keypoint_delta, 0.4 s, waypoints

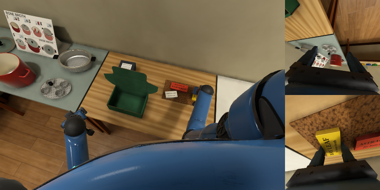R 396 870 465, 17 89 42, -93 0 37, 51. L -358 687 229, -46 77 45, -70 0 -72, 94. Base. Camera 895, 0 89 46, 100 0 0

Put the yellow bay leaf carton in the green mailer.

R450451488509499479521510482 L500500500 B500500500
